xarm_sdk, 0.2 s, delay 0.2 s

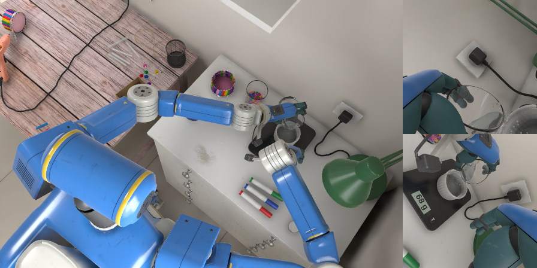R 479 -312 1039, -22 -37 -91, 97 -1 -23, 96, tips 15 -12 123, 21 106 124, 4 106 125. L 681 -221 974, 46 -28 -85, -67 53 -53, 65, tips 17 -7 124, 21 -87 125, 5 -89 125. Camera 69 -249 2164, 29 19 -94, 58 -81 2
right.set_servo_cartesian([479.3, -312.1, 1038.8, -165.9, 21.0, 94.5])
right.set_gripper_position(850)
right.move_thumb(15.0, -12.0, 123.1)
right.move_index(21.1, 106.0, 124.1)
right.move_middle(4.0, 106.3, 125.3)
left.set_servo_cartesian([681.0, -221.2, 974.2, -148.0, 3.2, -126.3])
left.set_gripper_position(578)
left.move_thumb(16.6, -7.4, 124.2)
left.move_index(21.3, -86.7, 125.1)
left.move_middle(4.5, -88.7, 125.1)

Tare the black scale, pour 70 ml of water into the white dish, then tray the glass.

right.set_servo_cartesian([479.2, -311.6, 1039.2, -165.9, 21.1, 94.5])
right.move_index(21.2, 105.6, 124.3)
left.set_servo_cartesian([680.8, -220.2, 977.3, -152.6, -11.3, -126.0])
left.set_gripper_position(446)
left.move_thumb(19.5, -56.3, 110.3)
left.move_index(20.5, -53.9, 119.1)
left.move_middle(4.7, -67.8, 121.1)
